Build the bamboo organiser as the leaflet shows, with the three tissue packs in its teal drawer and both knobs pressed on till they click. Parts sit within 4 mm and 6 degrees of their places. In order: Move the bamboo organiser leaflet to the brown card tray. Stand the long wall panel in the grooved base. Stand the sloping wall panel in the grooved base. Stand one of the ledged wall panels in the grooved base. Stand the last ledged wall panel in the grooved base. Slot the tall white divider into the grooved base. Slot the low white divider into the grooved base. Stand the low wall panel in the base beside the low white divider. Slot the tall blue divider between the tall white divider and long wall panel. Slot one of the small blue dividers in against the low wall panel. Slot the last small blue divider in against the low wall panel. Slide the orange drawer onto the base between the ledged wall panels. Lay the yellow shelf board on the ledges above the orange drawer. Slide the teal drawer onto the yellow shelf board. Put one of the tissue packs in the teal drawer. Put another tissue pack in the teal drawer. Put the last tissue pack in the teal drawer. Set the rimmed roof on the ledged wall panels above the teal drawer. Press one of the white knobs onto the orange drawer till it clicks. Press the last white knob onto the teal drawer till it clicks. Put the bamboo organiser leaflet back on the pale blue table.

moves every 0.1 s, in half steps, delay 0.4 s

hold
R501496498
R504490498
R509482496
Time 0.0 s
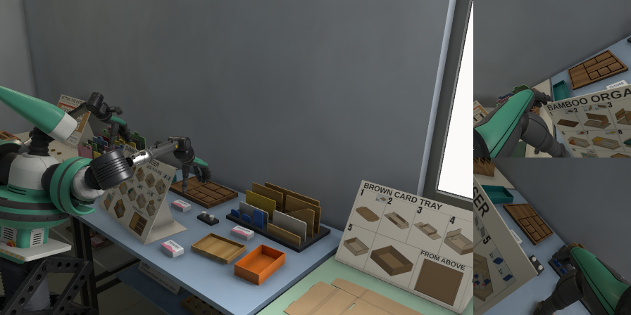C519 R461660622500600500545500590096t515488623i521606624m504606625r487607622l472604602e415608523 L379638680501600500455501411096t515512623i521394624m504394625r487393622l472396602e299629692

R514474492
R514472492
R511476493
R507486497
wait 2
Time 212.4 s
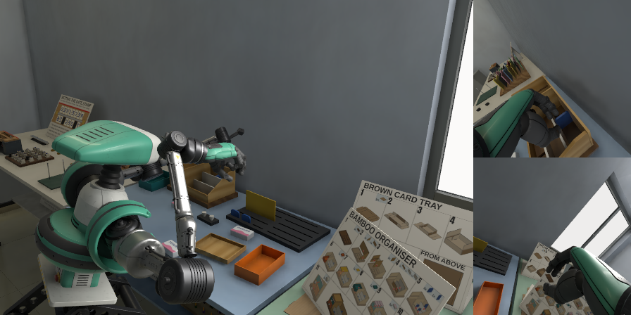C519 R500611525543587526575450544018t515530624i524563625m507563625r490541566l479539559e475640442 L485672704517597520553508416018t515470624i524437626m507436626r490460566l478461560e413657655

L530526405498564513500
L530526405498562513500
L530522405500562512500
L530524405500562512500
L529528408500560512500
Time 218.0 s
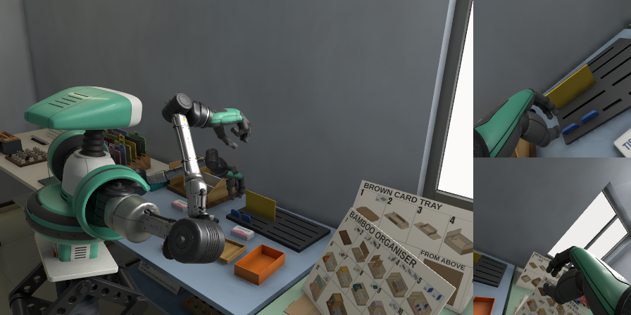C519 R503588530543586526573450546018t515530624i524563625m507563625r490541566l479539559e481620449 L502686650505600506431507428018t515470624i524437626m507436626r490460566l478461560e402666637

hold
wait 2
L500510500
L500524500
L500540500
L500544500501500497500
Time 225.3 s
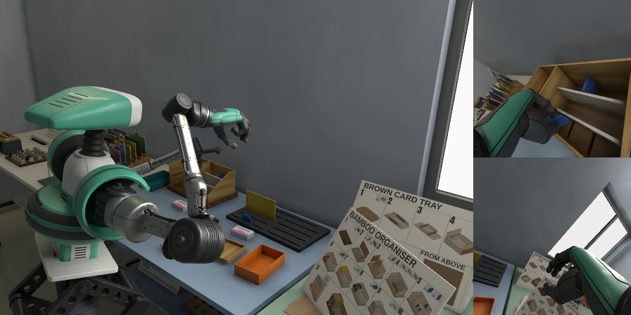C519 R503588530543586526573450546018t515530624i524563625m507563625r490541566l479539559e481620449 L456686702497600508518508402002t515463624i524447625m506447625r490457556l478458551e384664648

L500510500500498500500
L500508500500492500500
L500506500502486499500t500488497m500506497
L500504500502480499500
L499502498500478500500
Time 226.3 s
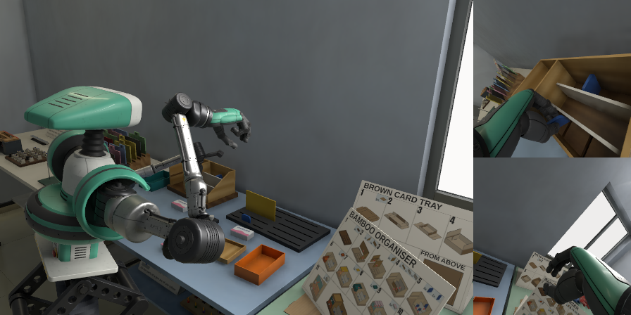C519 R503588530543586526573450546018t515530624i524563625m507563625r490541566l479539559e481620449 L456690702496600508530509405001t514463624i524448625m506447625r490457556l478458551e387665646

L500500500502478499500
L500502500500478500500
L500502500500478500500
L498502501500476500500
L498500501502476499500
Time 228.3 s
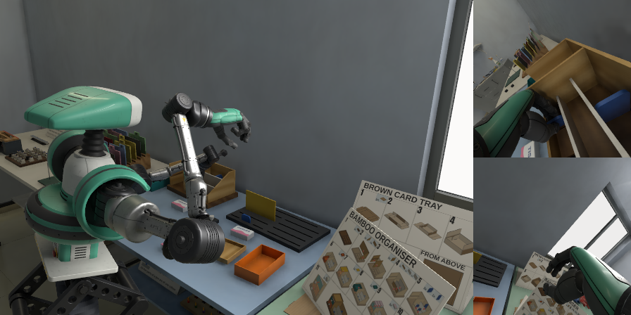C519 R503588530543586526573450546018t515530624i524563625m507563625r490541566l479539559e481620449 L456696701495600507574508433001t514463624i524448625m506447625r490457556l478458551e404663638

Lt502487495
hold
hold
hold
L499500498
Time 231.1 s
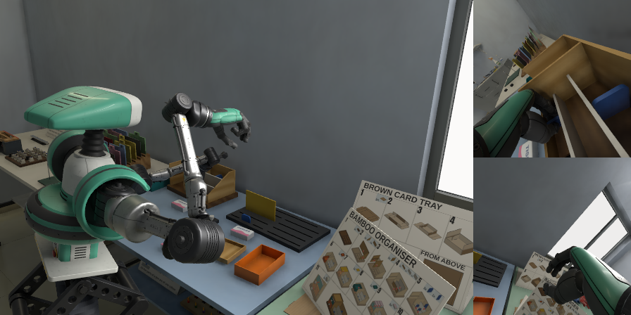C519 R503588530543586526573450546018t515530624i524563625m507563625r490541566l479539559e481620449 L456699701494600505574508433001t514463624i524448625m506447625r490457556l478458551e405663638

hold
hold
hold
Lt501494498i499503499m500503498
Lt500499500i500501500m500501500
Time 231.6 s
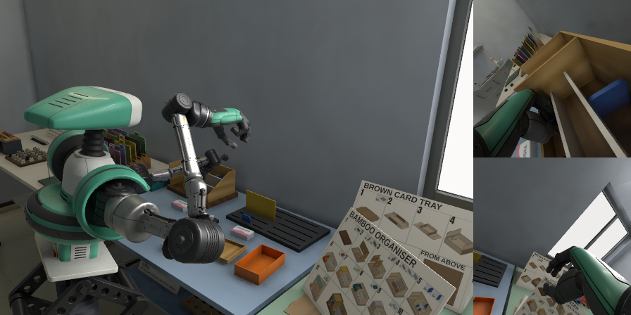C519 R503588530543586526573450546018t515530624i524563625m507563625r490541566l479539559e481620449 L456701701492600504574508433001t514463624i524448625m506447625r490457556l478458551e406662637

Lt500501500i500499500m500499500
Lt500501500i500498500m500498500
Lt500502500i500498500m500498500
Lt500503500i500497500m500497500
Lt500506500i500492500m500493500r500500503l500501503
Lt501503500m500493500r500501503
Lr500502507l501502506
Li500498500r500501504l500501503
Lr500500504l500500503
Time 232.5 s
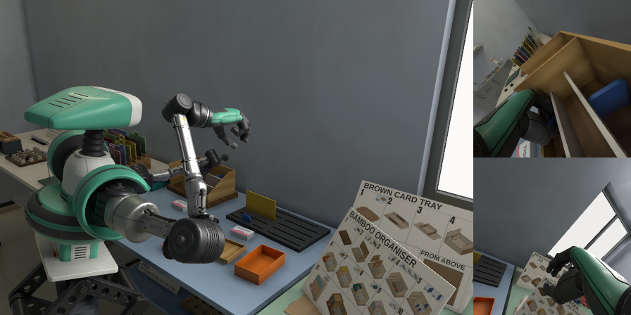C519 R503588530543586526573450546018t515530624i524563625m507563625r490541566l479539559e481620448 L456701701492600504574508433009t514467624i524444626m507443625r490457556l478458551e406662637

Lr500500502l500500502
Lr500500502
Lr500500502l501500501
Ll501500501
hold
L500492500r500501501
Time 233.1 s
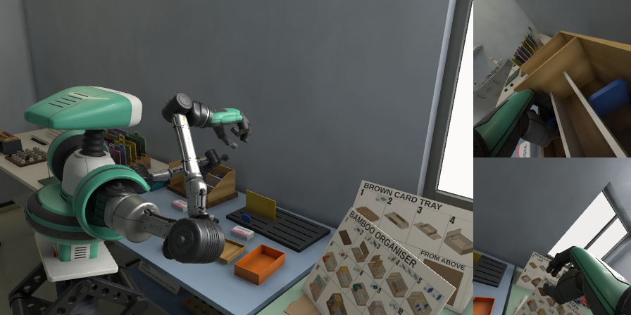C519 R503588530543586526573450546018t515530624i524563625m507563625r490541566l479539559e481620449 L456701701492600504574508433018t515470624i524437626m507436625r490459564l478460558e406662637

L500484500l500501501
L500464500
L501448497e509492500
L506430494500504500500e528500476
L515426485500510500500e539506458
L527438469500522500500e531512458
L540456453500534500500e517518465
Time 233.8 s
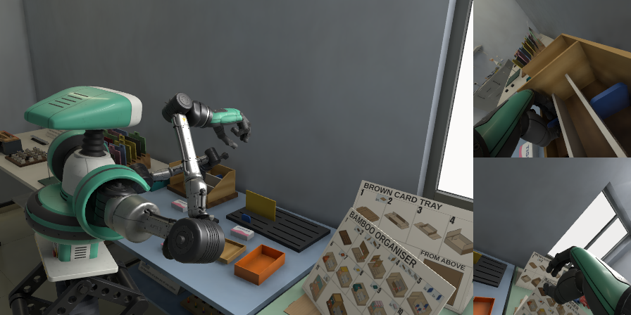C519 R503588530543586526573450546018t515530624i524563625m507563625r490541566l479539559e481620449 L456698701492600504574508433018t515470624i524437626m507436625r490460566l478461559e406662638

L557480434500548500500
L570500420500558500500
L578512414500562500500
L580514413500564500500
L578514414499564498500
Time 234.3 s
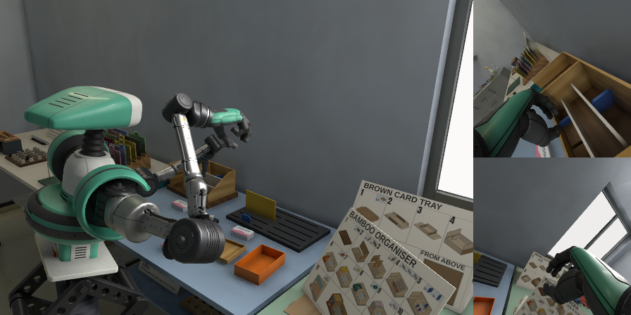C519 R503588530543586526573450546018t515530624i524563625m507563625r490541566l479539559e481620448 L462682695494600505564508423018t515470624i524437626m507436625r490460566l478461560e412663630

L578514414497564499500
L578514414497564499500
L578514414499564498500e498512483
L580514413498564496500e493504504
L579514415498564496500e494492526
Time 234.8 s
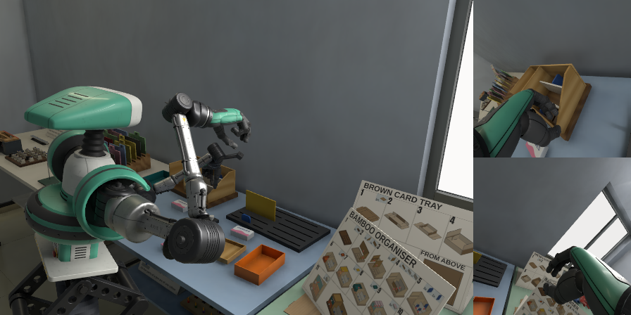C519 R503588530543586526573450546018t515530624i524563625m507563625r490541566l479539559e481620449 L481684675497600508516508402018t515470624i524437626m507436625r490460566l478461560e411672621

L575516420498560496500e495482537
L565522428497556499500e499476539
L552522442497544499500e499476532
L537522459497532499500e501482522
L521518477498518496500e498492513
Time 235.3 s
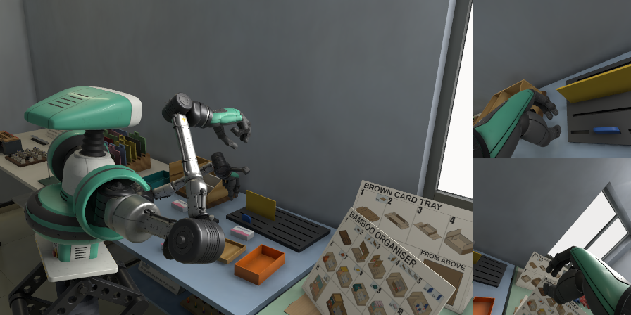C519 R503588530543586526573450546018t515530624i524563625m507563625r490541566l479539559e481620449 L501687653502600507461507408018t515470624i524437626m507436625r490460566l478461560e411673619

L510514492498508496500
hold
hold
L500500500500500500500
L500500500
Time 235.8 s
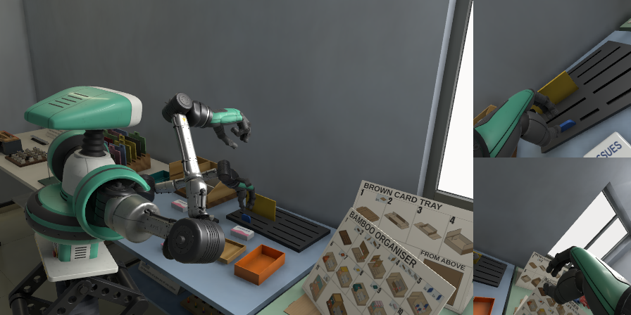C519 R503588530543586526573450546018t515530624i524563625m507563625r490541566l479539559e481620449 L513693639504600506432507427018t515470624i524437626m507436625r490460566l478461560e412668625

hold
hold
L498510501
L496522502
L496536502500502500500
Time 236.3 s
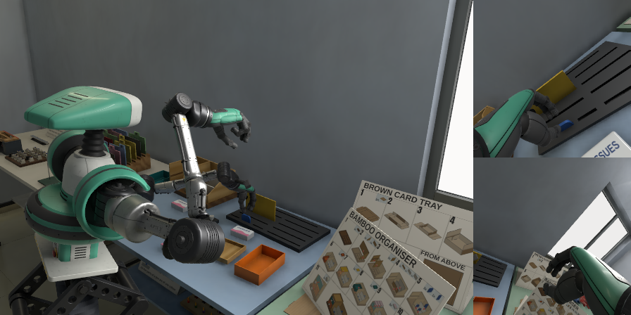C519 R503588530543586526573450546018t515530624i524563625m507563625r490541566l479539559e481620449 L514694639505600505432507427018t515470624i524437626m507436625r490460566l478461560e411669626

L498538501502502499500
L498532501
L498522501
hold
hold
hold
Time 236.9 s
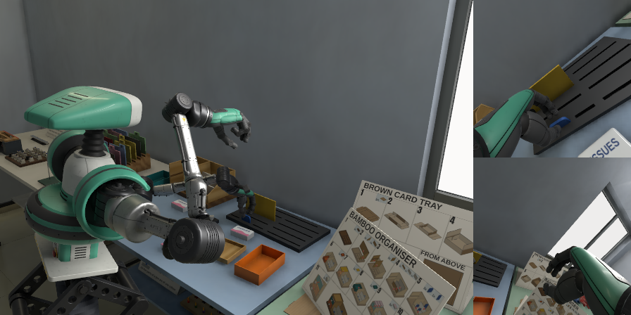C519 R503588530543586526573450546018t515530624i524563625m507563625r490541566l479539559e481620449 L513700640505600506431507428018t515470624i524437626m507436625r490460566l478461560e410670625

Lt500498500i500503500m500503500
Lt500496500i500506500m500505500
Lt500496500m500506500
Lt500496500i500506500m500506500
Lt500496500i500506500m500506500
Lt500496500i500506500m500506500
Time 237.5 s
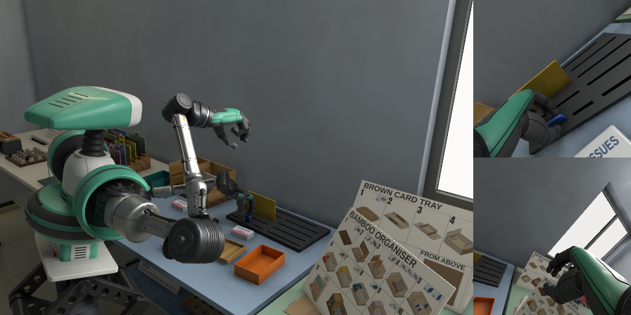C519 R503588530543586526573450546018t515530624i524563625m507563625r490541566l479539559e481620449 L513703640505600506431508428017t515469624i524438626m507437626r490460566l478461560e409671625

Lt500499500i499503499m500501499
Lt500494498i499503498m499502498r500500499l501500499
Lt501488496i498504498m499504497r500500497l501500497
Lt502486495i498506498m499506497
Lr500500497l501500497
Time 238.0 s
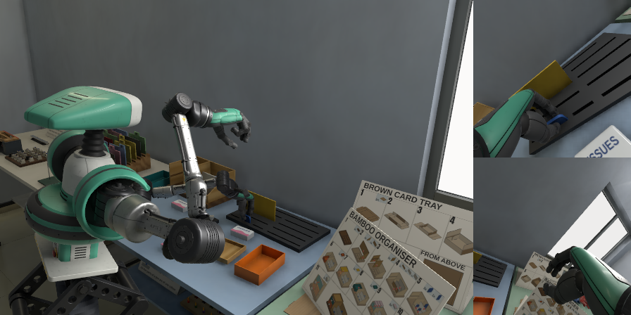C519 R503588530543586526573450546018t515530624i524563625m507563625r490541566l479539559e481620449 L513703640505600506431508428004t515464625i524446626m507446626r490460566l478461560e409671625

Li499508497m500507497r500500497l501499497
Lt501488496
Lr500500497l500500498
Lm499506497l500500498
Lr500499497l500500498
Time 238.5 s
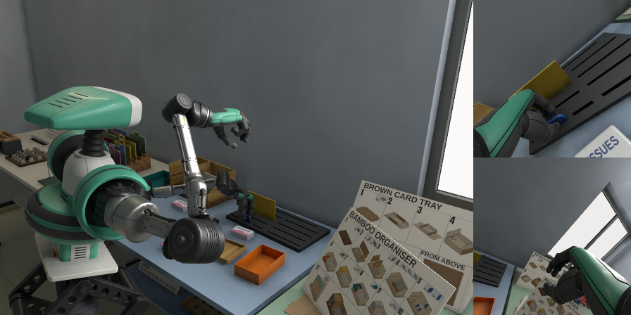C519 R503588530543586526573450546018t515530624i524563625m507563625r490541566l479539559e481620449 L513703640505600506431508428002t515463624i523446626m506446625r490460563l479461556e409671625

E499509
E496532
Lr500499499l500499499 E492561
E489583
E489584
Lt501487495r500499499l500499499 E492562
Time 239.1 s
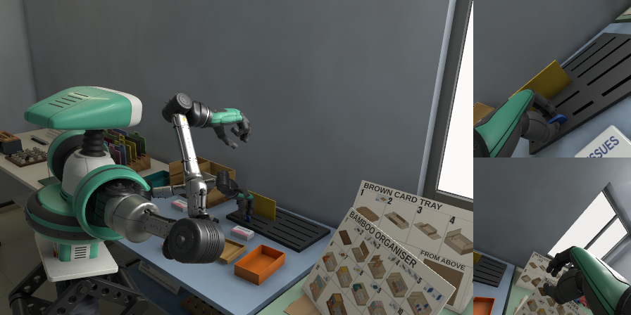C519 R503588530543586526573450546018t515530624i524563625m507563625r490541566l479539559e481620449 L513703640505600506431508428001t515463624i524447626m506446625r490460558l479460552e409671625

hold
hold
Lr499499499
hold
hold
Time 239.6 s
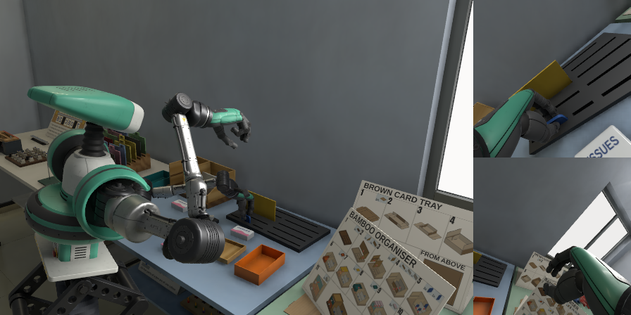C519 R503588530543586526573450546018t515530624i524563625m507563625r490541566l479539559e481620449 L513703640505600506431508428001t515463624i524447626m506446625r490459557l478459551e409671625

hold
L500496500
L500492500
L499482498
L499474498
L498458501
L498446504
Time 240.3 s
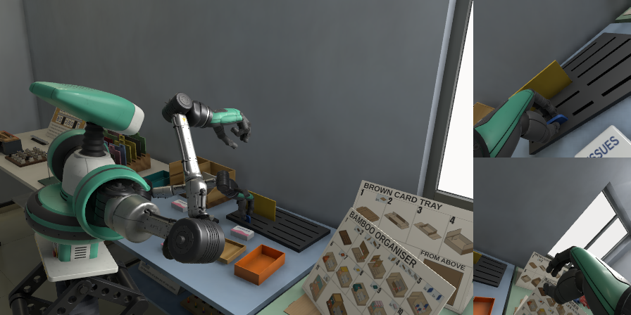C519 R503588530543586526573450546018t515530624i524563625m507563625r490541566l479539559e481620449 L513703640505600506431508428001t515463624i524447625m506447625r490457556l478458551e409671625

L490438511500494500500e505478523
L480440522500488500500e501478528
L467444537500482500500
L453454550498476501500
L439470566498468501500
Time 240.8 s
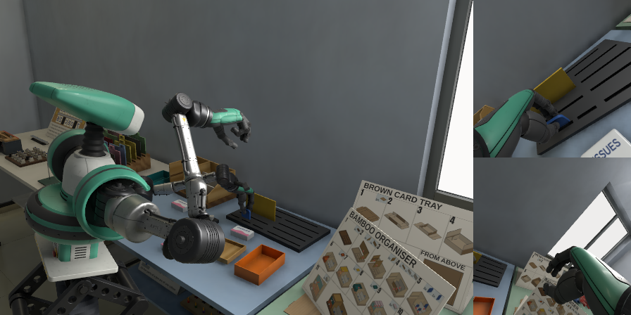C519 R503588530543586526573450546018t515530624i524563625m507563625r490541566l479539559e481620449 L513694640505600506431508428001t515463624i524447625m506447625r490457556l478458551e410670626

L430482576499462503500m500505498
L426490581501458502500
L425492584500456500500
L422494586500456500500
L422494586499456503500e467494527
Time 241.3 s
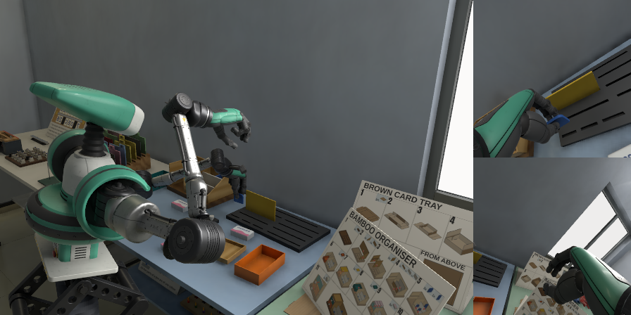C519 R503588530543586526573450546018t515530624i524563625m507563625r490541566l479539559e481620449 L504682650505600506445508417001t515463624i524447625m506447625r490457556l478458551e407667632

L422494583499458503500
L427494583500458500500
L433500574500462500500
L441504565501468502500
L455508549501476502500
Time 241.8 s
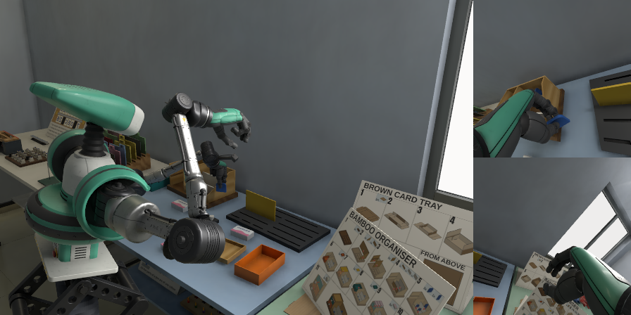C519 R503588530543586526573450546018t515530624i524563625m507563625r490541566l479539559e481620449 L484680671502600507479507403001t515463624i524447625m507446625r490457556l478458551e399667638

L468510536501482502500
L482510520500490500500
L491510508500494500500
hold
L500502500
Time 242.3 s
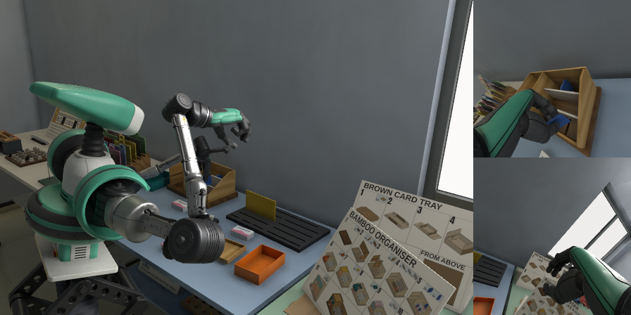C519 R503588530543586526573450546018t515530624i524563625m507563625r490541566l479539559e481620449 L468680688500600507509507401001t515463624i524447625m507446625r490457556l478458551e393667642

hold
hold
hold
L500498500501500502500
L501498502505498504500
L504502502506496506500
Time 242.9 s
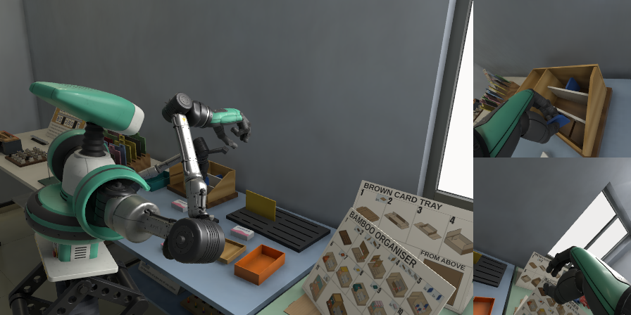C519 R503588530543586526573450546018t515530624i524563625m507563625r490541566l479539559e481620449 L466682691499600507514507401001t515463624i524447625m507446625r490457556l478458551e392667642

L504506502505496504500t502487496
L501508502504498502500
L500510500
L500512500
L500512500
L500512500
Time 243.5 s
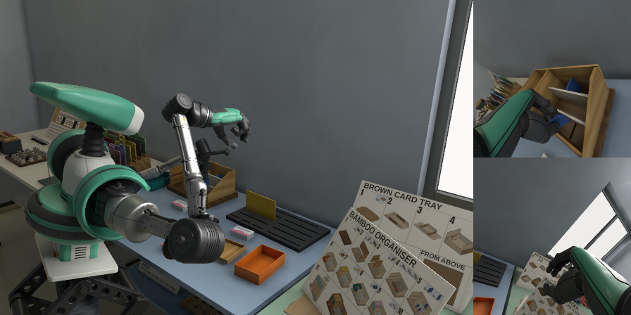C519 R503588530543586526573450546018t515530624i524563625m507563625r490541566l479539559e481620449 L466683692496599510516511402001t515463624i524447625m507446625r490457556l478458551e394666642

L500512500
L500512500
L500512500
L498512501
L497510499
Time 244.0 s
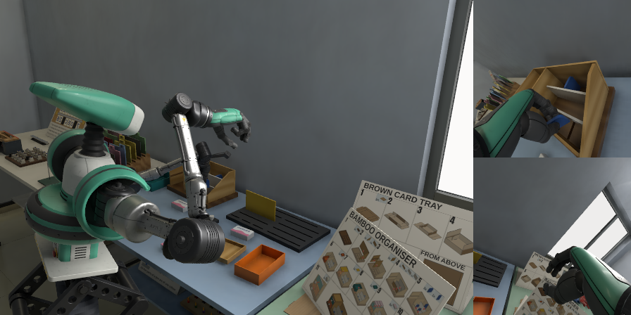C519 R503588530543586526573450546018t515530624i524563625m507563625r490541566l479539559e481620449 L466686692496599511516511402001t515463624i524447625m507446625r490457556l478458551e393667642

L497510499500498500500
L500508500500492500500
L500506500500486500500
L502502499502480499500
L500502500502478499500e520490497
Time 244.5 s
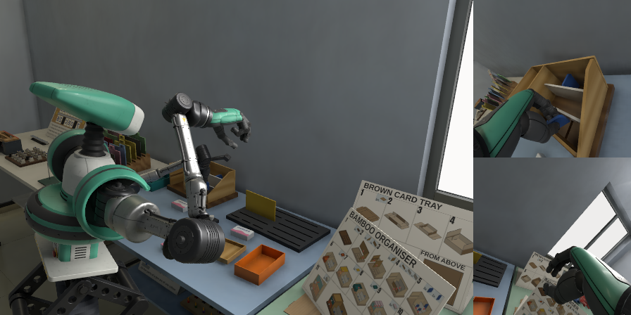C519 R503588530543586526573450546018t515530624i524563625m507563625r490541566l479539559e481620449 L466689692496599511516511402001t515463624i524447625m507446625r490457556l478458551e392668641

L500500500500478500500
L498500501499478498500
L500502500499476498500
L500502500502476499500
L500502500502478499500
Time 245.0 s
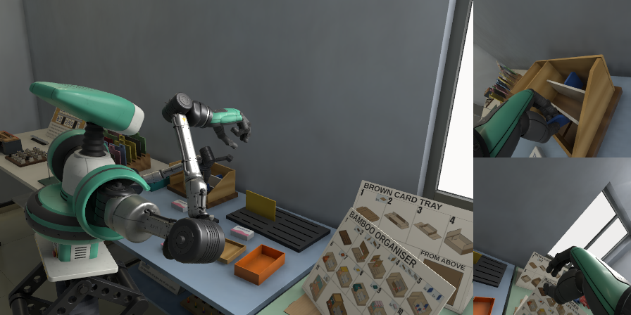C519 R503588530543586526573450546018t515530624i524563625m507563625r490541566l479539559e481620449 L466690692495599511530512405001t515463624i524447625m507446625r490457556l478458551e396668640

L500500500502478499500
L498500501500476500500
L500502500500476500500
L501500502500478500500e529490487
L501500502502478499500e534496475
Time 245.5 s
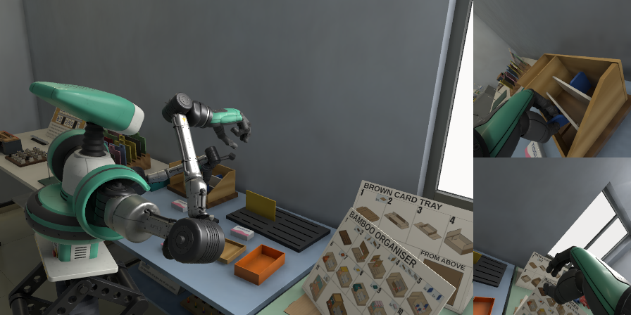C519 R503588530543586526573450546018t515530624i524563625m507563625r490541566l479539559e481620448 L466691692494599510548511413001t515463624i524447625m507446625r490457556l478458551e402665638

L501500502502478499500e536496471
L500504500502478499500t503486495m499506497
L498504501502482499500e526490484
L498506501502486499500
L500510500
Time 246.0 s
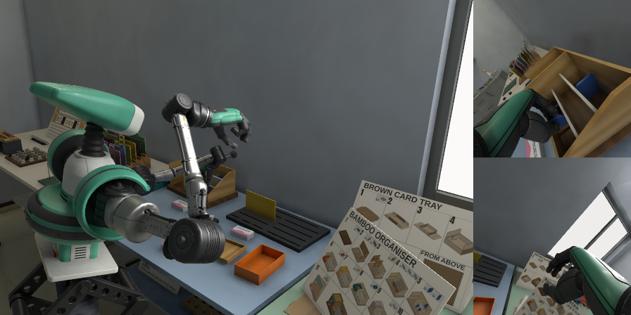C519 R503588530543586526573450546018t515530624i524563625m507563625r490541566l479539559e481620449 L466692692492599508565511425001t515463624i524447625m507446625r490457556l478458551e409663635

L500512500
L500512500
L500512500502500499500
L500512500
L500510500
